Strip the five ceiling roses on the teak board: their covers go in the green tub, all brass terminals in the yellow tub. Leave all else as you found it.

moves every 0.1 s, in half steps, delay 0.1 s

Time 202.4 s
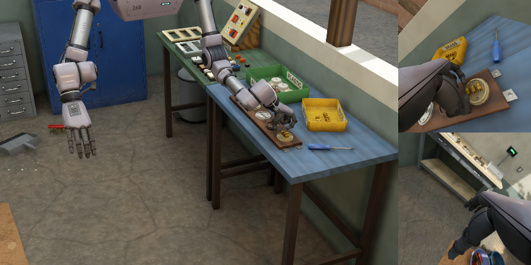C530 R410701585500600500542500409096t515488623i526605624m505606625r484606622l460602603e381683680 L584751689500600500415500448012t515473608i523434610m505457574r489460566l473462559e516693742

L500510500
hold
hold
hold
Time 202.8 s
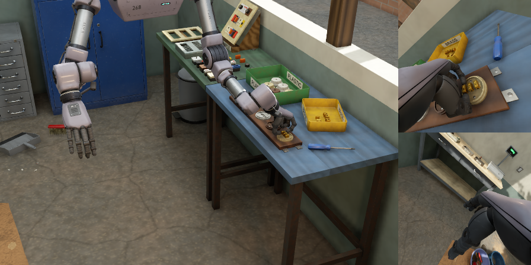C530 R410702585500600500542500409096t515488623i526605624m505606625r484606622l460602603e381683680 L584754689500600500416500446012t515473608i523434610m505457574r489460566l473462559e517692741

L500504500t500499500i500502499
L500508500t500495500i499506499
L500508500
hold
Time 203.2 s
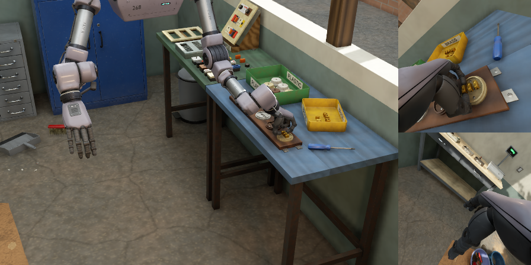C530 R410701585500600500542500409096t515488623i526605624m505606625r484606622l460602603e381683680 L585755689500600500416500446008t515470608i522438609m505457574r489460566l473462559e517692741

Lt501503500i500504501
Lt500503500i500500501
Lt501494497i499507496m500500498r500500499l500500499
Lt502484493i499513491m500500497r500500497l500500497
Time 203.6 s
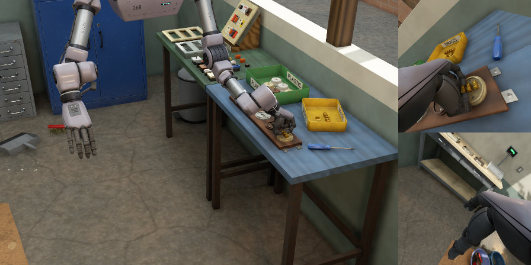C530 R410702585500600500542500409096t515488623i526605624m505606625r484606622l460602603e381683680 L585755689500600500416500446007t516471608i522441609m505457574r489460566l473462559e517692741

Lt503479490i499518488m500500497
Lm500500497r500500497l500500498
L496498502t503478490i498520487m500500497r500500497l500500498
L498492501m500500497l500500498
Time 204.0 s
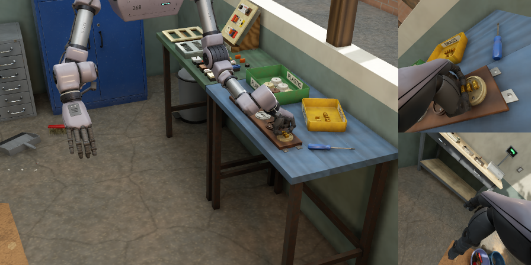C530 R410701585500600500542500409096t515488623i526605624m505606625r484606622l460602603e381683680 L585755688500600500416500446004t515468607i522442609m505457571r489460563l473462556e517692741

L498488501m500500497r500500497l500500498
L499484503i498521484m500500497l500499498
L499472503500504500500t504480488m500500497r500499497l500499498
L502460504500510500500
